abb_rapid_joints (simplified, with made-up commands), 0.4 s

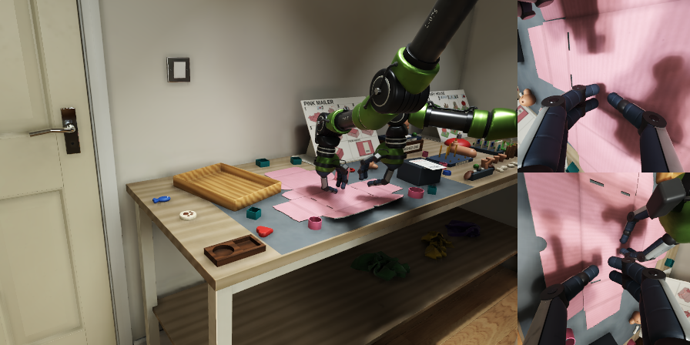R joints -29 -1 93 2 -99 18, 470 -29 883, 54 10 -84, 82 15 55, 13, tips 0 -16 145, 12 15 147, -12 15 147. L joints -18 27 45 -7 -74 -70, 573 -2 825, 0 -54 -84, 0 84 -54, 11, tips 0 14 145, 12 -14 146, -12 -14 146. Torso joints 764. Base. Camera -257 910 1277, 78 -54 -32, -56 -83 3
T_ROB_R: MoveAbsJ [-28.7,-0.9,93.2,2.1,-98.9,18.3], v10, fine, tool0;
T_ROB_R: g_MoveTo 13.0;
T_ROB_R: Set_thumb [0.0,-15.6,145.4];
T_ROB_R: Set_index [11.5,14.5,146.5];
T_ROB_R: Set_middle [-11.5,14.5,146.5];
T_ROB_L: MoveAbsJ [-18.1,27.4,44.6,-7.1,-74.5,-69.6], v10, fine, tool0;
T_ROB_L: g_MoveTo 11.0;
T_ROB_L: Set_thumb [0.0,13.9,144.9];
T_ROB_L: Set_index [11.5,-14.3,146.2];
T_ROB_L: Set_middle [-11.5,-14.3,146.2];
Set_torso [764.2];
Set_base [0.0,0.0,0.0];

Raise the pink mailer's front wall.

T_ROB_R: MoveAbsJ [-32.1,-3.4,98.6,2.7,-101.7,21.8], v100, fine, tool0;
T_ROB_R: g_MoveTo 13.3;
T_ROB_R: Set_thumb [0.0,-15.9,145.5];
T_ROB_R: Set_index [11.5,14.2,146.7];
T_ROB_R: Set_middle [-11.5,14.2,146.7];
T_ROB_L: MoveAbsJ [-18.1,28.6,40.5,-7.1,-71.6,-69.2], v50, fine, tool0;
T_ROB_L: g_MoveTo 44.3;
T_ROB_L: Set_thumb [0.0,46.9,149.9];
T_ROB_L: Set_index [11.5,-14.6,146.3];
T_ROB_L: Set_middle [-11.5,-14.6,146.3];
Set_torso [763.1];
Set_base [0.0,0.1,0.0];
